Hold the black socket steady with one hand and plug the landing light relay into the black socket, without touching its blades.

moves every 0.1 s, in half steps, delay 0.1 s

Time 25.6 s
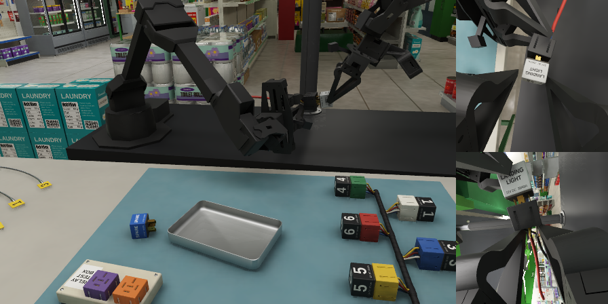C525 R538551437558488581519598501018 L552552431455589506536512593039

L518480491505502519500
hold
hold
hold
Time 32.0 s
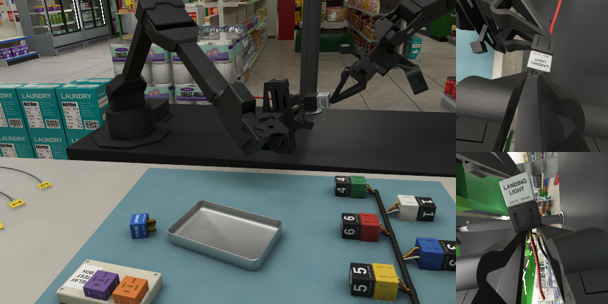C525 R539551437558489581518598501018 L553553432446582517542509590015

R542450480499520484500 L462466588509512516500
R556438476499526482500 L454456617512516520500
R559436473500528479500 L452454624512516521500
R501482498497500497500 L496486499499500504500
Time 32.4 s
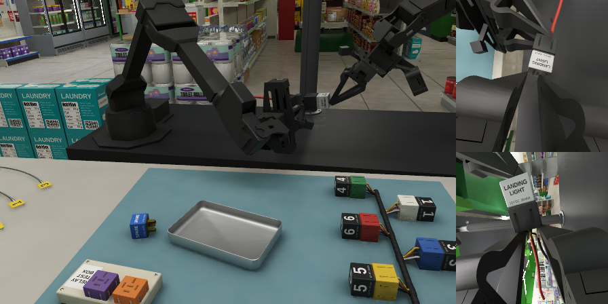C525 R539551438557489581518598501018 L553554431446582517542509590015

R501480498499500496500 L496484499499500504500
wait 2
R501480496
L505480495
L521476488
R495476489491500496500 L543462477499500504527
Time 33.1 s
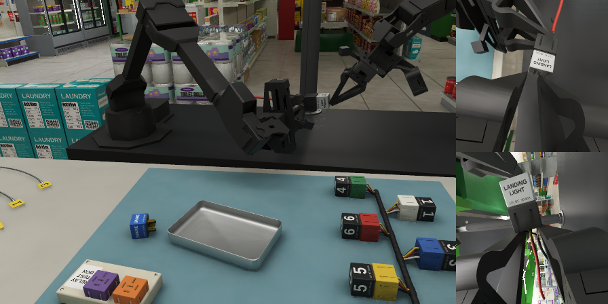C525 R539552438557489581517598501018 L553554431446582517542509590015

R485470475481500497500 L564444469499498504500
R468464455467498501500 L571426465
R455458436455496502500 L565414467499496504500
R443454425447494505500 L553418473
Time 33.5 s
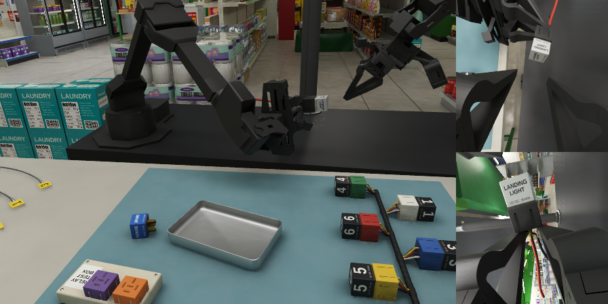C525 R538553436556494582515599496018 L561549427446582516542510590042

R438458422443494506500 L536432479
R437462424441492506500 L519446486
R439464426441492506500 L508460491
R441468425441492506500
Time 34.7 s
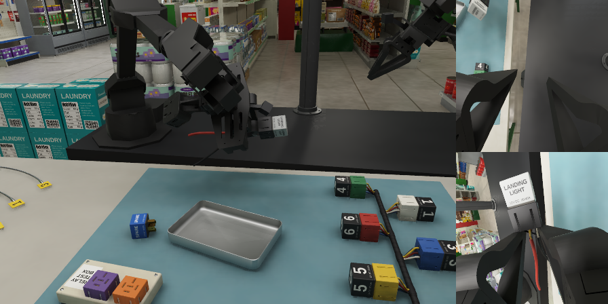C525 R510555403540567562501568427018 L569539423447583516541509591042

R467490451443494510500
R471494456443494510500
R474498460444494510500
R479500464444494510500
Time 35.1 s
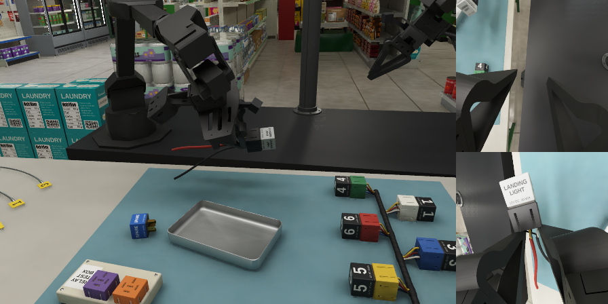C525 R504559395532585543499545411018 L569539423447583516541509591042

R484504465444494510500
R489520468449496510500
R492548471461496509500
R500564477474498505500
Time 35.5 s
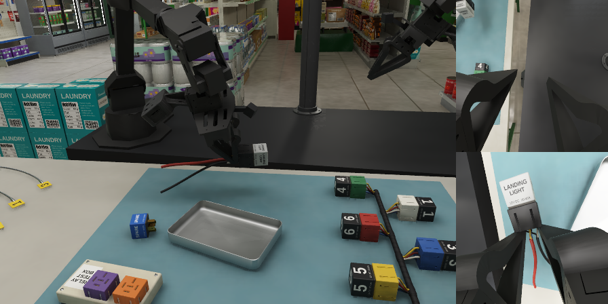C525 R500565390524595520500520402018 L569539423447583516541509591042

R508566485
R514564492
R518550497
R516530499498500499500
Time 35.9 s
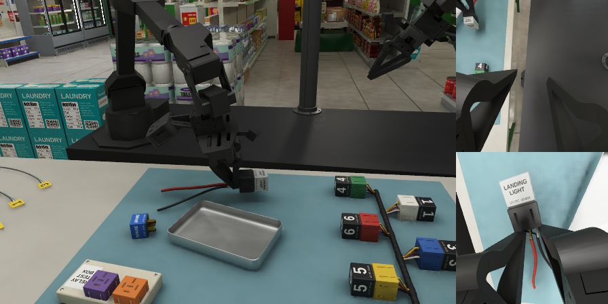C525 R501576387521597510499511401018 L569539423447583516541509591042

R510512499
hold
hold
R504494499499500498529
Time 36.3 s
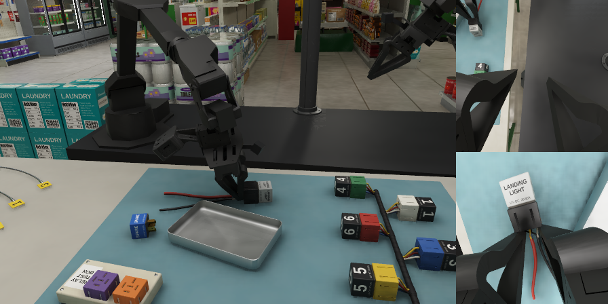C525 R502581387521597510500510401018 L569539423447583516541509591042

R505486496499500496500
R502460491496500495500
R496428485494500493500
R493392481
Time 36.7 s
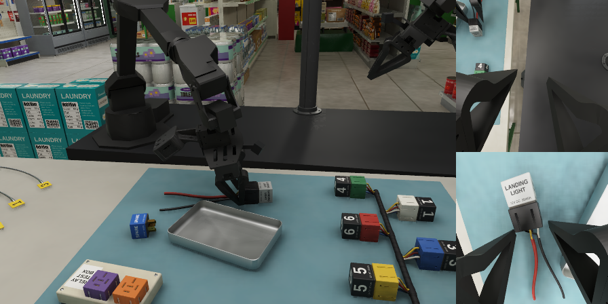C525 R502581387521597511500511401047 L569539423446583516541509591042

R492360479
R495348481
R496354487
R497374490490498494500
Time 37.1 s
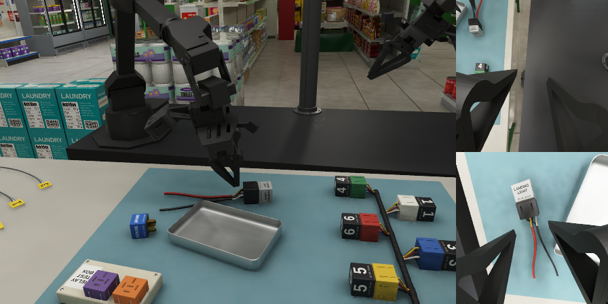C525 R500568386522597511500512401047 L569539423446583516541509591042

R498398492
R498424494
R500442494
R500452494
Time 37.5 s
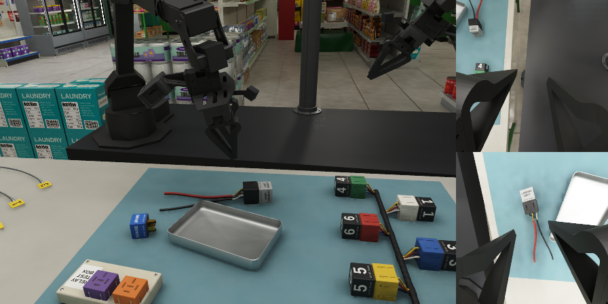C525 R500557386522597511501511401047 L569539423446583516541509591042

hold
hold
hold
hold
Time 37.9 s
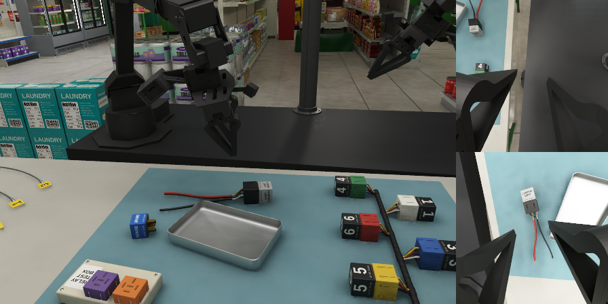C525 R500556386522597511501511401047 L569539423446583516541509591042

hold
hold
hold
hold
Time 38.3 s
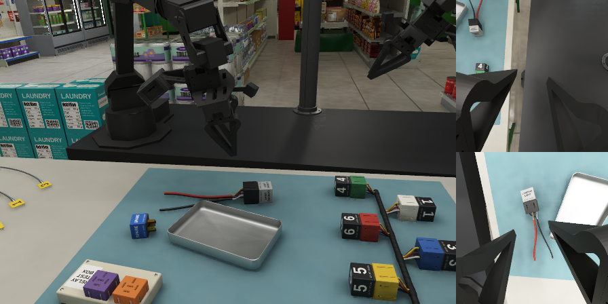C525 R500556386522597511501511401047 L569539423446583516541509591042

hold
hold
hold
hold
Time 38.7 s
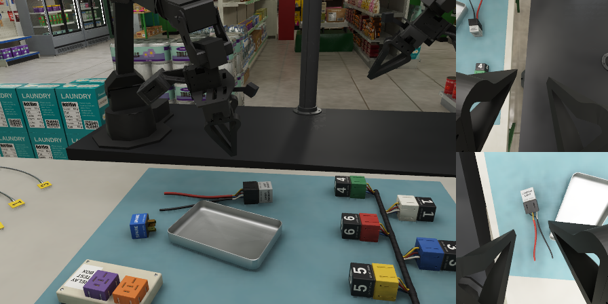C525 R500556386522597511501511401047 L569539423446583516541509591042

done
